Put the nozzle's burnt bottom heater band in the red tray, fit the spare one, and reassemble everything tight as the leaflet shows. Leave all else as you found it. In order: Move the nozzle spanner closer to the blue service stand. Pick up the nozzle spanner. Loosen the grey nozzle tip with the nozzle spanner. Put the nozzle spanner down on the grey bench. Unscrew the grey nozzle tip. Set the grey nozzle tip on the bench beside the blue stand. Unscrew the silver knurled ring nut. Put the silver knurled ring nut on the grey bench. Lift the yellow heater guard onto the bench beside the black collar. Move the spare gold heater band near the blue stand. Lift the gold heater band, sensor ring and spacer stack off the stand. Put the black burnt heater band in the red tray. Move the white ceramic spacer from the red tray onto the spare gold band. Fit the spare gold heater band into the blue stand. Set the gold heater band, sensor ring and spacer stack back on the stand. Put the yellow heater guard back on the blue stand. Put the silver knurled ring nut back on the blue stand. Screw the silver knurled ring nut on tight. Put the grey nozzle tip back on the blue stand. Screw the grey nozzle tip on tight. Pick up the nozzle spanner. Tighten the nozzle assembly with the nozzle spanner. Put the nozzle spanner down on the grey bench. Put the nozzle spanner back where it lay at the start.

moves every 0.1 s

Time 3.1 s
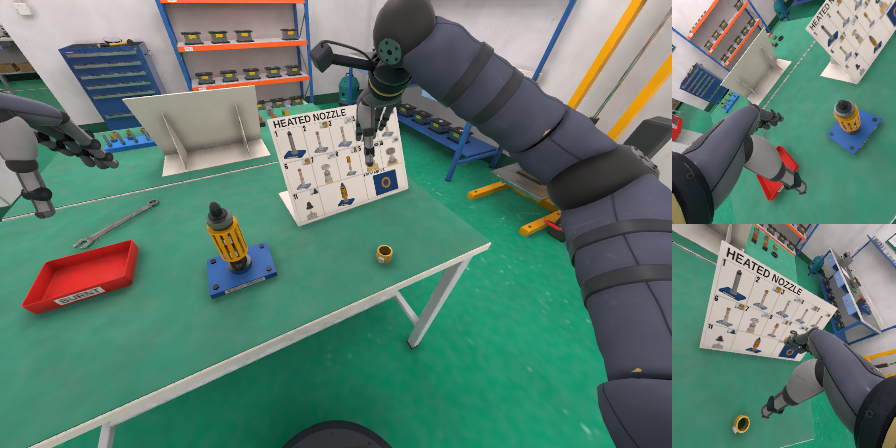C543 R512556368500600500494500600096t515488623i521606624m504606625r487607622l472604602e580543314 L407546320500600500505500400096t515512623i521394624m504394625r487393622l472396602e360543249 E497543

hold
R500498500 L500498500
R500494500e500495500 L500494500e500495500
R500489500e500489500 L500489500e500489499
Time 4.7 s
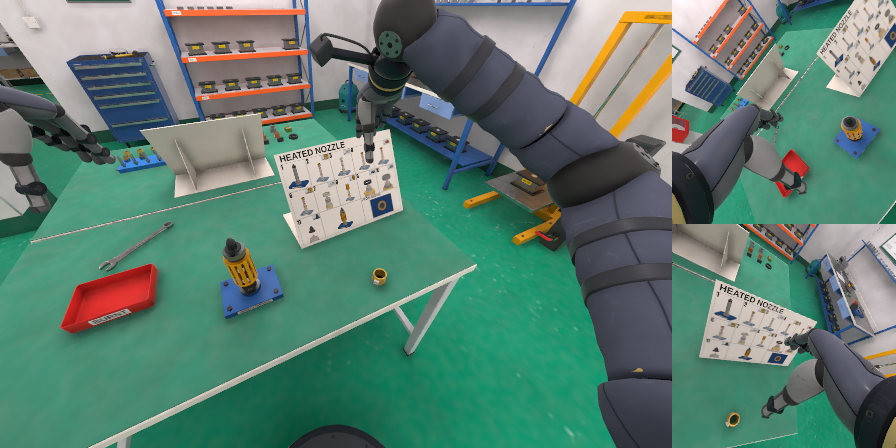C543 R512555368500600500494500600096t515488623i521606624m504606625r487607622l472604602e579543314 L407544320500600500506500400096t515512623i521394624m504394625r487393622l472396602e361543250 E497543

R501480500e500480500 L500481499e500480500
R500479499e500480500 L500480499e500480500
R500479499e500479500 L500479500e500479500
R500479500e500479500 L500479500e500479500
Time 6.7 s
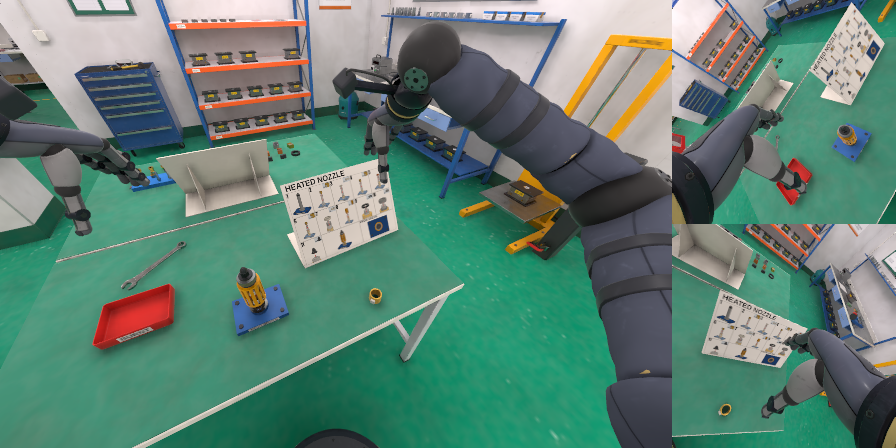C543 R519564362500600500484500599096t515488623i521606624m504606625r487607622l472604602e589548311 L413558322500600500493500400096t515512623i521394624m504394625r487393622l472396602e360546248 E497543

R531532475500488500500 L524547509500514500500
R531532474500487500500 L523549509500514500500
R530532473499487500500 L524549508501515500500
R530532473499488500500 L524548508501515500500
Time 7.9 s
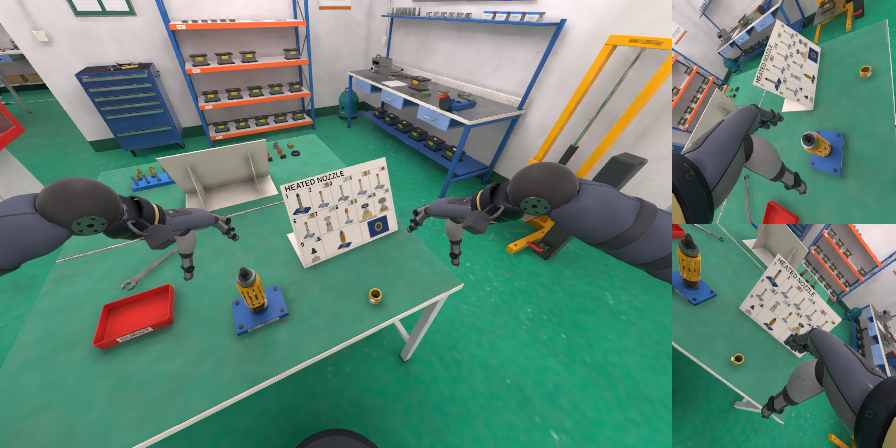C543 R549596336500600500445500584096t515488623i521606624m504606625r487607622l472604602e627564271 L432596329500600500455500411096t515512623i521394624m504394625r487393622l472396602e361554254 E497543

hold
R500500500
E501501
E506509
E513520
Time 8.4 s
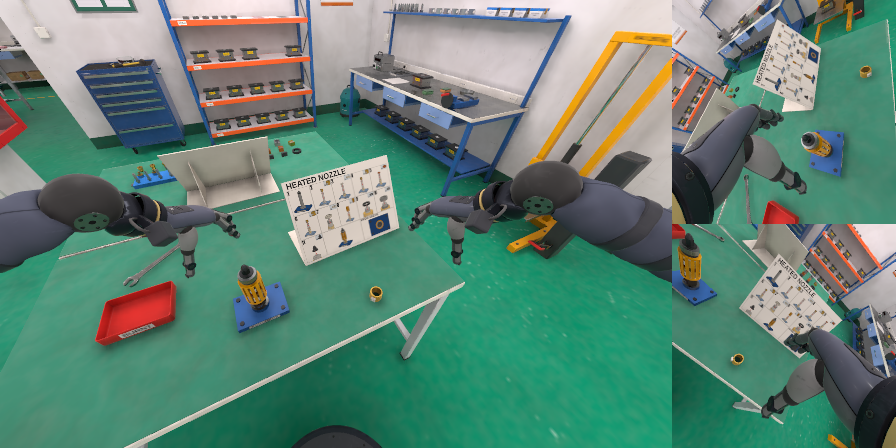C544 R550596336500600501446500584096t515488623i521606624m504606625r487607622l472604602e628564269 L433596330500600500454500411096t515512623i521394624m504394625r487393622l472396602e361554256 E497544

E515523
hold
hold
hold
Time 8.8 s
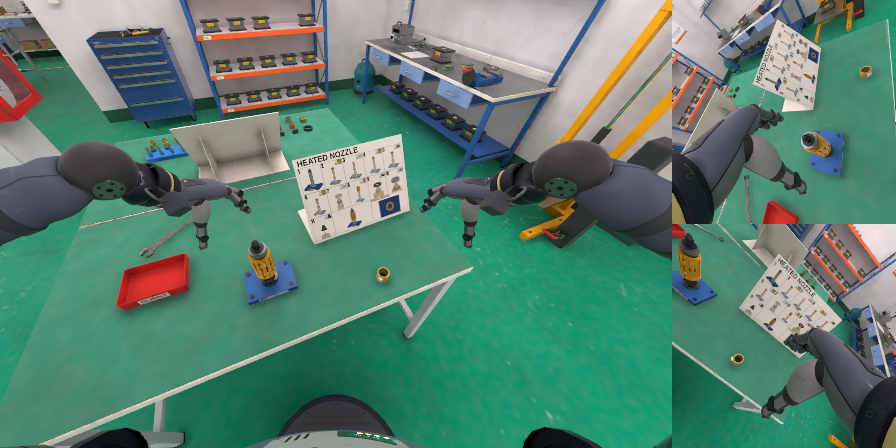C548 R555594334500600500450500587096t515488623i521606624m504606625r487607622l472604602e629562264 L438594334500600500450500413096t515512623i521394624m504394625r487393622l472396602e362552263 E500548

hold
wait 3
B500500503
B500500514
B500500531
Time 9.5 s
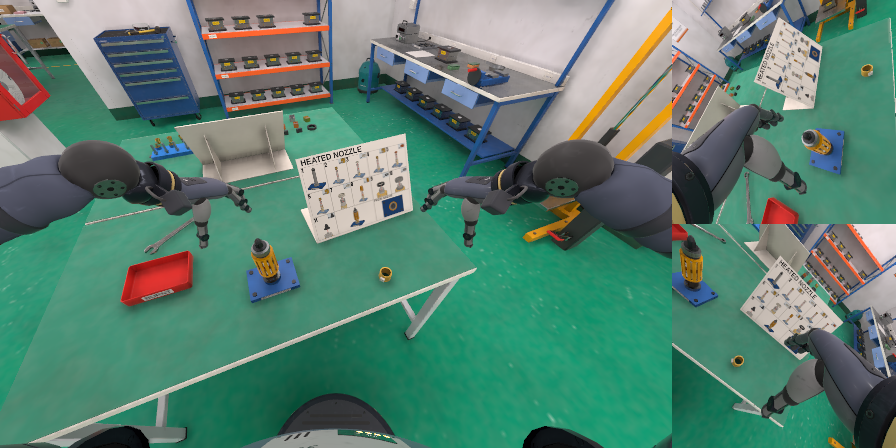C548 R555594334500600501450499587096t515488623i521606624m504606625r487607622l472604602e629562262 L438594334500600500450500413096t515512623i521394624m504394625r487393622l472396602e362552265 E500548

R498500500 L498500500 B500500548
B500500560
R497499500 L497500499 B500500567
B500500569
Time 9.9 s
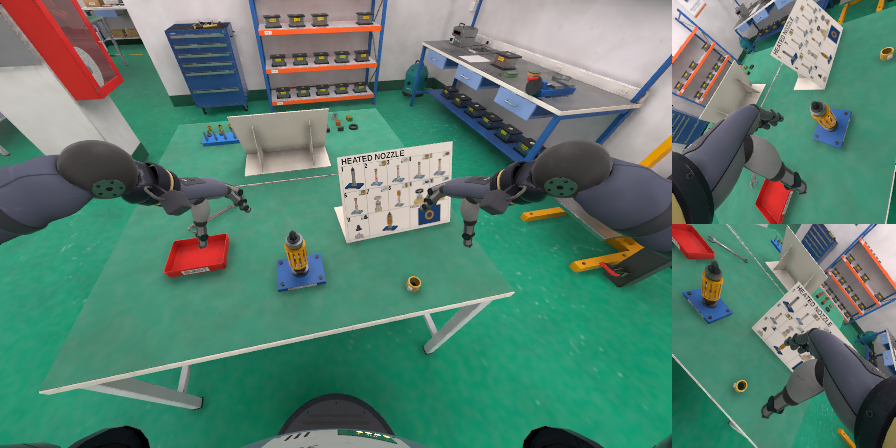C548 R555594334500600500450500586096t515488623i521606624m504606625r487607622l472604602e631562260 L437594333500600500450500413096t515512623i521394624m504394625r487393622l472396602e364552266 E500548

B500500566
R501500500 B500500557
B500500545
R501500500 B500500529
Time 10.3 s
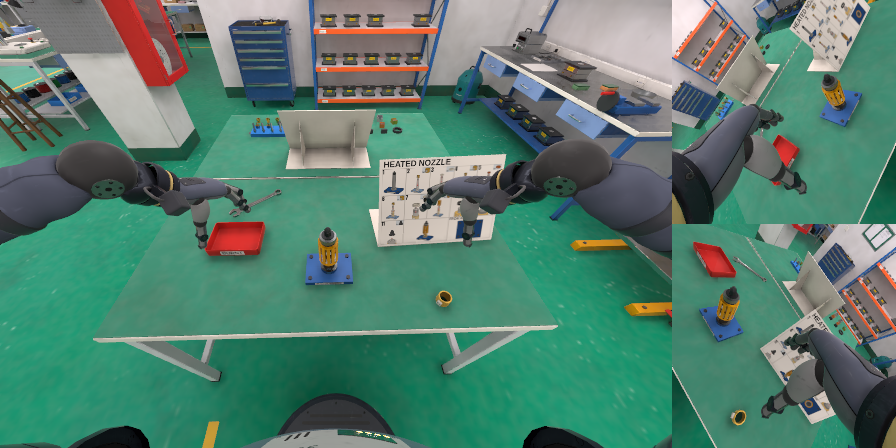C548 R555594334500600500450500587096t515488623i521606624m504606625r487607622l472604602e630562263 L438594333500600500450500413096t515512623i521394624m504394625r487393622l472396602e363552264 E500548

R502500499 B501500513
L503500501 B509500502
L503500501 B522500499
B530500499
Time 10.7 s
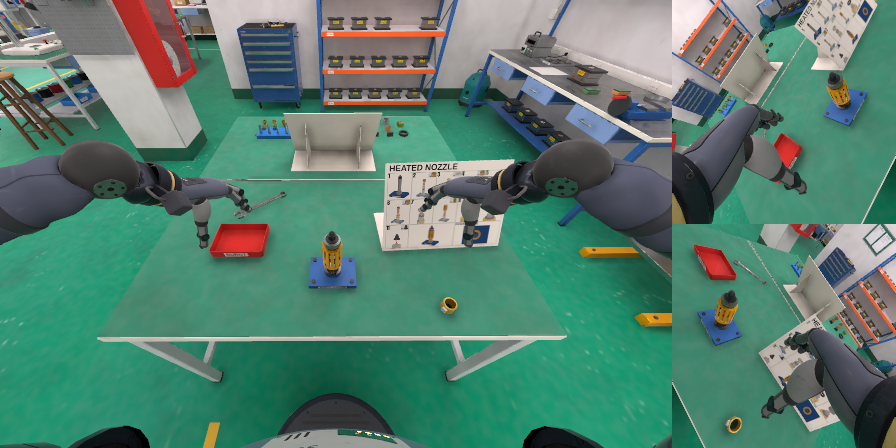C548 R555594334500600501450499587096t515488623i521606624m504606625r487607622l472604602e629562264 L438594334500600501450501413096t515512623i521394624m504394625r487393622l472396602e362553263 E500548

B526500499
B514500499
hold
hold
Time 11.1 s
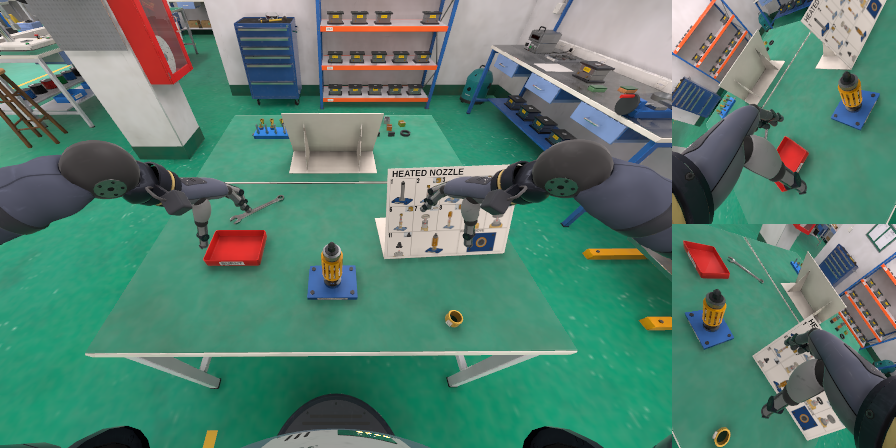C549 R555595333500600500450500586096t515488623i521606624m504606625r487607622l472604602e629562262 L438595333500600499450499413096t515512623i521394624m504394625r487393622l472396602e363552261 E500548

hold
hold
R500503506
hold
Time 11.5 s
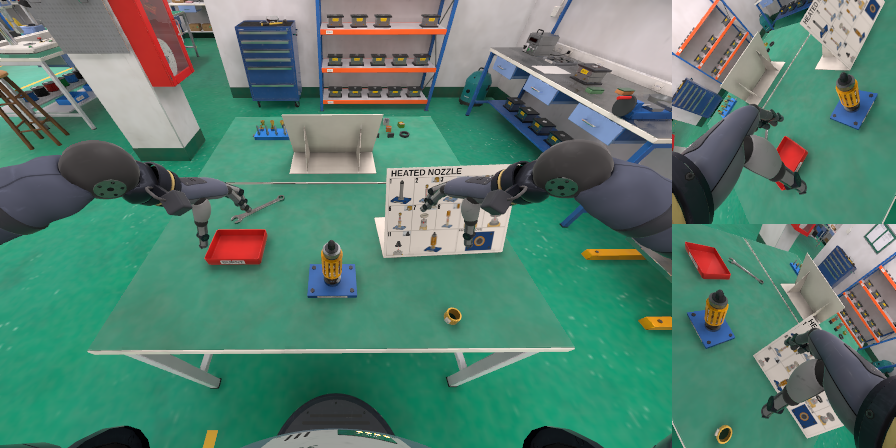C548 R555595334500600500450500587096t515488623i521606624m504606625r487607622l472604602e629562263 L438595333500600500450500413096t515512623i521394624m504394625r487393622l472396602e362552262 E500548

hold
hold
hold
hold
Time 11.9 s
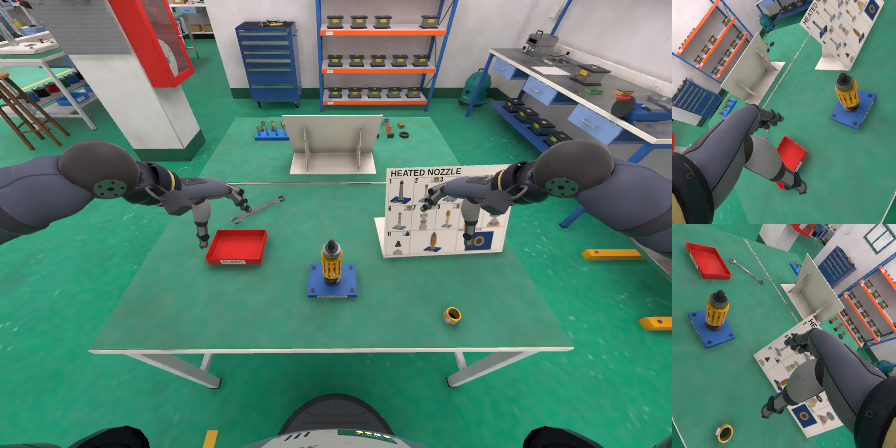C548 R555594334500600501450499587096t515488623i521606624m504606625r487607622l472604602e629562264 L438594334500600500450500413096t515512623i521394624m504394625r487393622l472396602e362553264 E500548

hold
hold
hold
hold
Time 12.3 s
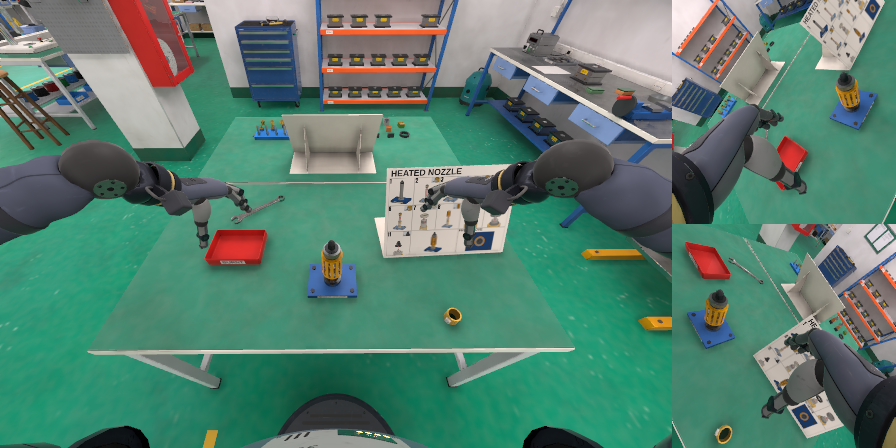C548 R555594334500600500450500587096t515488623i521606624m504606625r487607622l472604602e629562264 L438594334500600500450500413096t515512623i521394624m504394625r487393622l472396602e362553263 E500548

hold
B500500499
B500500493
B500500482
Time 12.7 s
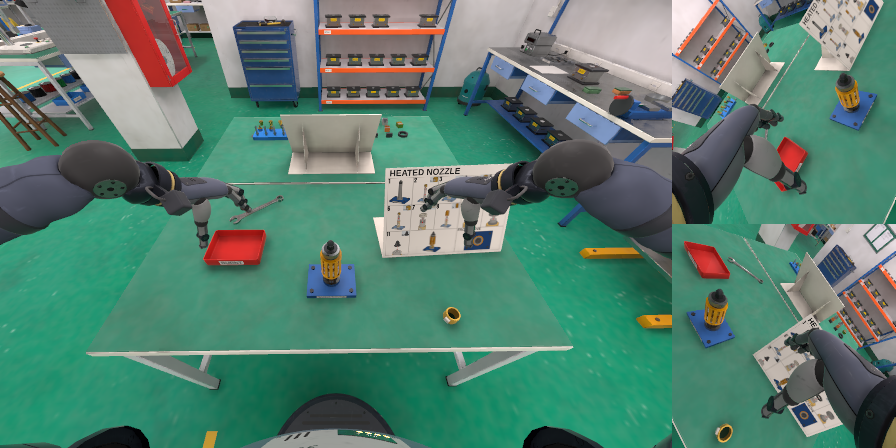C548 R555594334500600500450500587096t515488623i521606624m504606625r487607622l472604602e629562264 L438595334500600500450500413096t515512623i521394624m504394625r487393622l472396602e362552262 E500548

R501500499 B500500468
R502500499 L502500500 B500500455
B500500444
R502500500 B500500435
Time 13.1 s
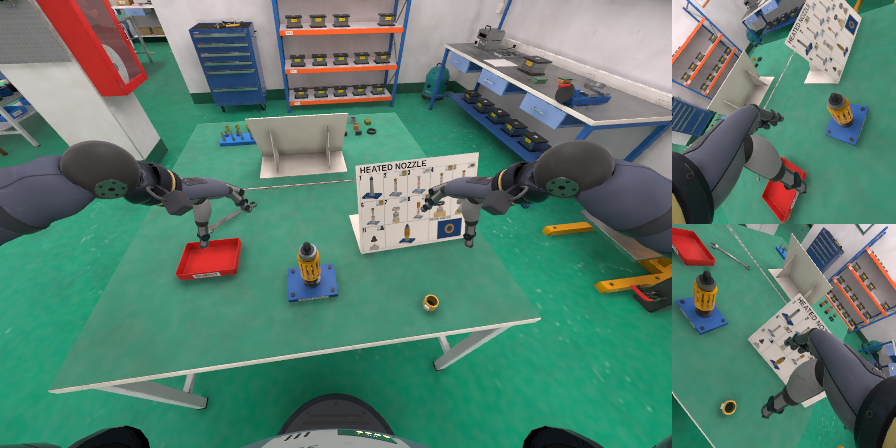C548 R555594334500600500450500587096t515488623i521606624m504606625r487607622l472604602e628562267 L438595334500600500450500413096t515512623i521394624m504394625r487393622l472396602e361553260 E500548

L501499500 B500500429
R501500499 L501499500 B500500425
B500500423
B500500423
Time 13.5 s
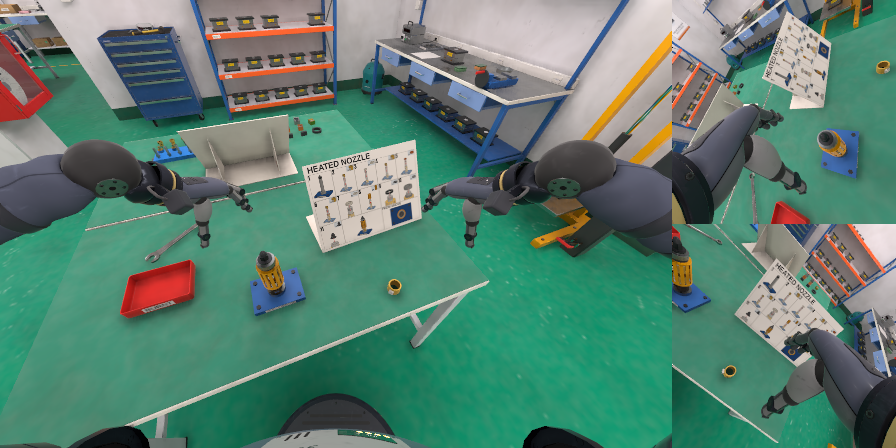C548 R556594334500600500450500587096t515488623i521606624m504606625r487607622l472604602e628562267 L438594334500600500450500413096t515512623i521394624m504394625r487393622l472396602e361552260 E500548

B500500427
B500500433
B500500441
L499500499 B500500450
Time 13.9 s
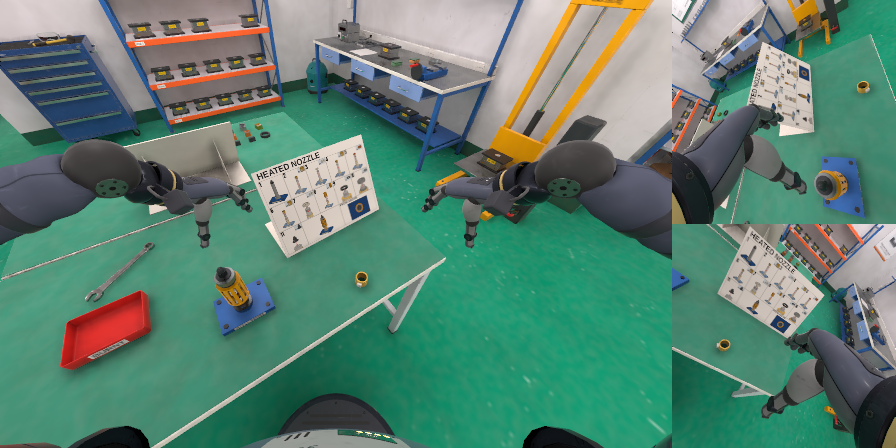C548 R556594334500600501450500587096t515488623i521606624m504606625r487607622l472604602e629562265 L438594334500600500450500413096t515512623i521394624m504394625r487393622l472396602e362552261 E500548

B500500462
R498500500 B500500475
L498500499 B500500488
R498499501
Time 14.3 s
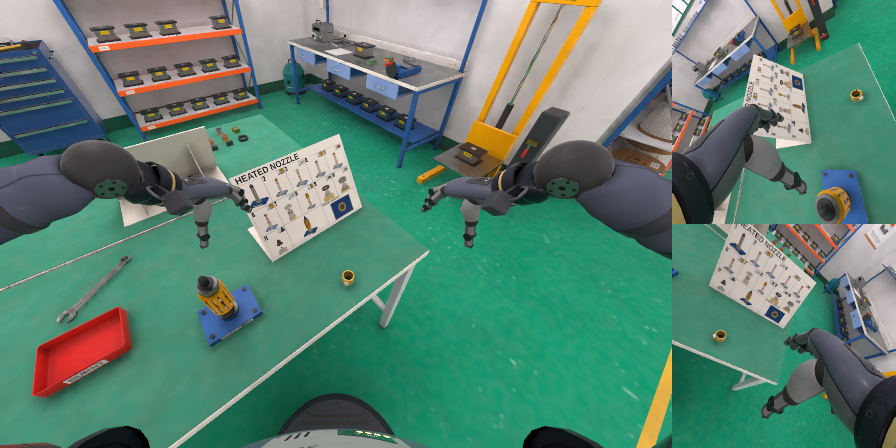C548 R555595334500600501450500587096t515488623i521606624m504606625r487607622l472604602e629562263 L438594334500600500450500413096t515512623i521394624m504394625r487393622l472396602e362552263 E500548

hold
hold
R500500500 L500500500
hold
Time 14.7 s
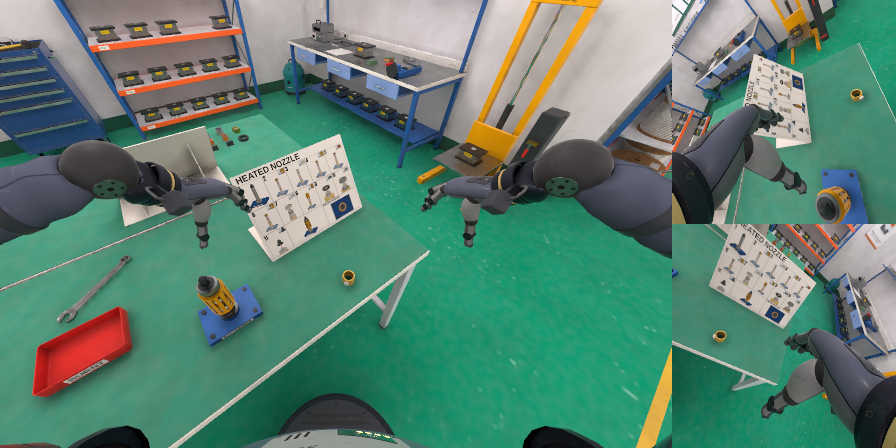C548 R555594334500600500450500587096t515488623i521606624m504606625r487607622l472604602e629562264 L438594334500600500450500413096t515512623i521394624m504394625r487393622l472396602e362552263 E500548

hold
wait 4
Lm500501500
Li498500500m500515500r500508501l500501501
Li496500500m500547485r500538496l502520507
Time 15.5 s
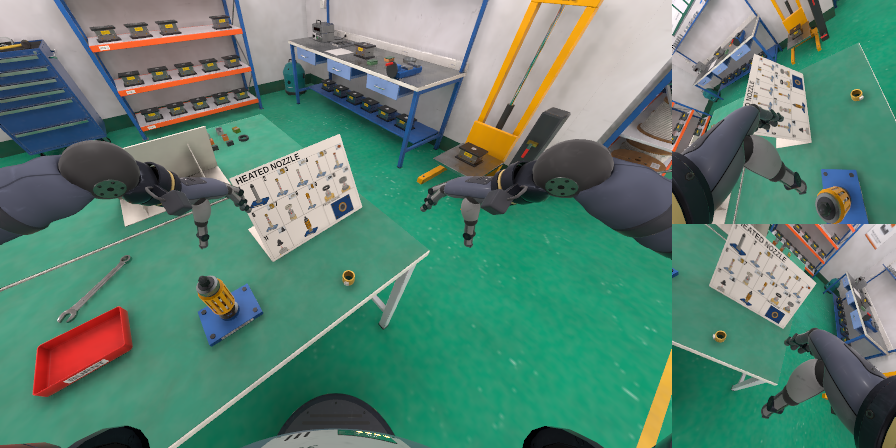C548 R555594334500600500450500587096t515488623i521606624m504606625r487607622l472604602e629562264 L438594334500600500450500413096t515512623i521394624m504398625r488395622l472396602e362553263 E500548

Li495500500m501555465r502563471l505552498
Lm502540454r502552450l507562471
Li498500500m502516465r502525452l505540452
Lr501504474l502512464
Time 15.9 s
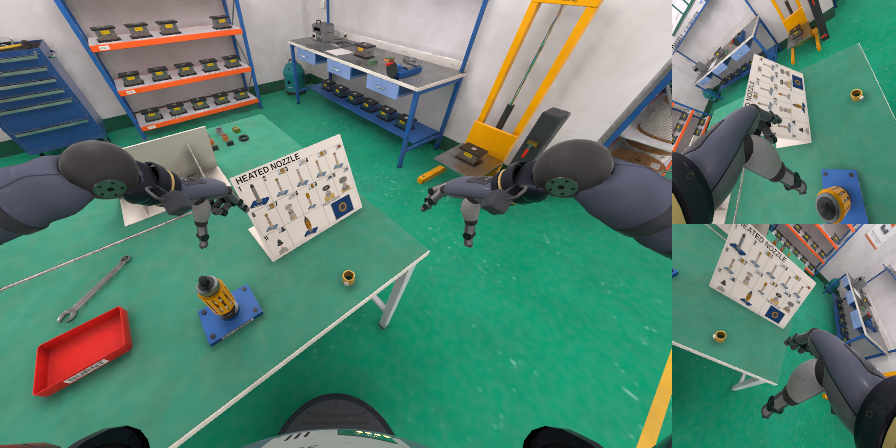C548 R555594334500600500450500587096t515488623i521606624m504606625r487607622l472604602e629562264 L438594334500600500450500413072t515512623i516396624m506455580r490460575l479462577e362553263 E500548

Ll500499483
hold
Lr500500499
Re500499500 Ll500500499e500510501
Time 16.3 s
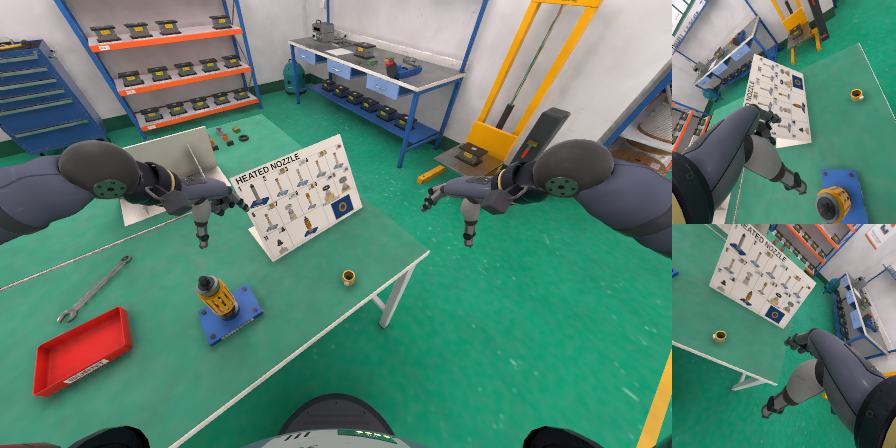C548 R555594334500600500450500587096t515488623i521606624m504606625r487607622l472604602e629562264 L438594334500600500450500413072t515512623i515394624m506456575r490460567l478461560e362553263 E500548

Re500498500 Le501516502
Le501517501
Re500502500 Le502516502
Le502518502
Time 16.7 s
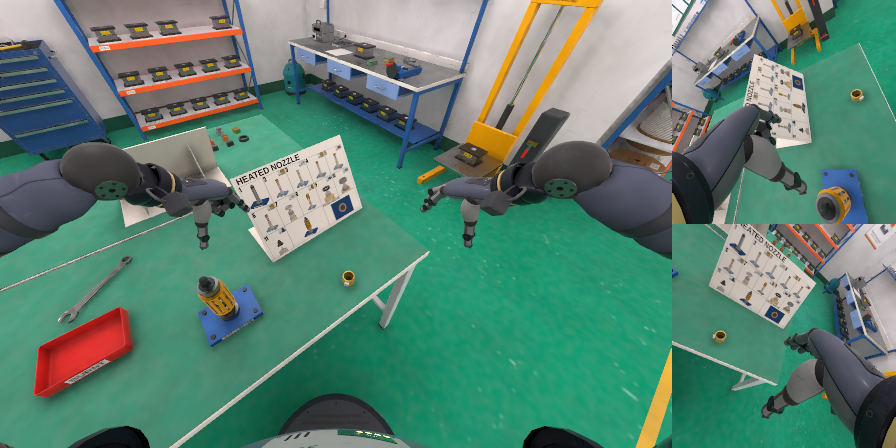C548 R555595334500600501450500587096t515488623i521606624m504606625r487607622l472604602e630562264 L438595334500600500450500413072t515512623i515394624m506456575r490460566l478461560e363560264 E500548

Le503520503
Le504521503
Le505521504
Le506522504
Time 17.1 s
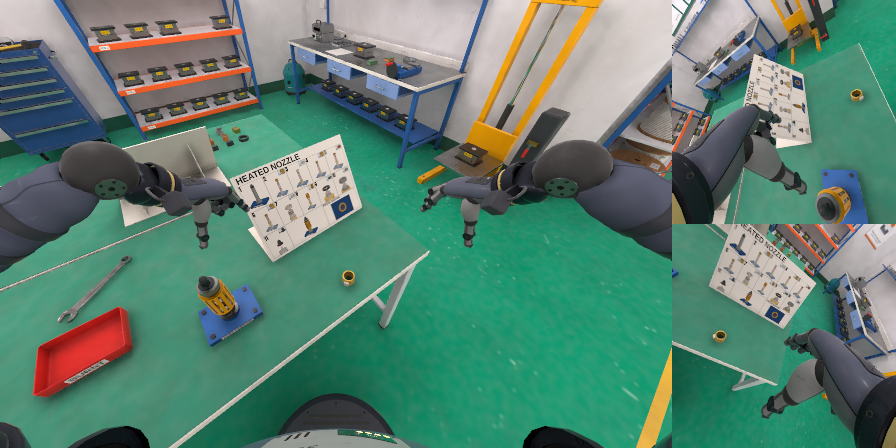C548 R555594334500600501450500587096t515488623i521606624m504606625r487607622l472604602e629562264 L438595334500600500450500413072t515512623i515394624m506456575r490460566l478461560e364568265 E500548

Le508525505
Le510528506
Le512531506
Le515532507
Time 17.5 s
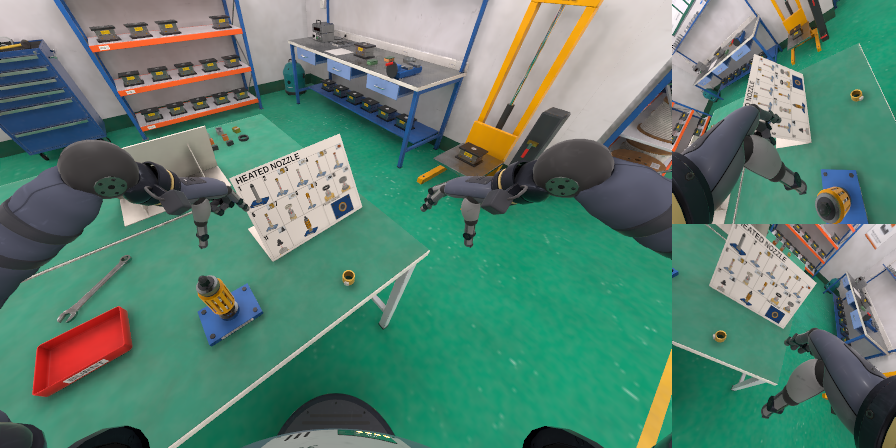C548 R555594334500600500450500587096t515488623i521606624m504606625r487607622l472604602e629562264 L438594334500600500450500413072t515512623i515394624m506456575r490460566l478461560e368580267 E500548

Le519533509
Le522534510
Le526534511
Le522526509
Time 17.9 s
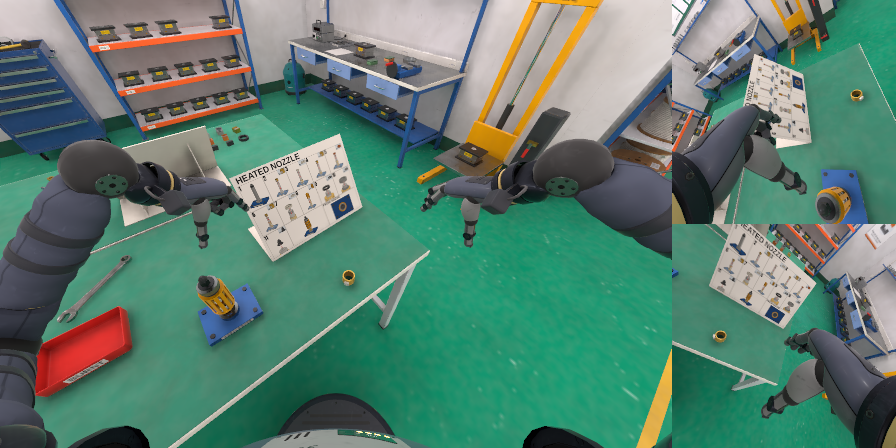C548 R555594334500600500450500587096t515488623i521606624m504606625r487607622l472604602e629562264 L438594334500600500450500413072t515512623i515394624m506456575r490460566l478461560e377594271 E500548

hold
hold
hold
L488506500500495500500
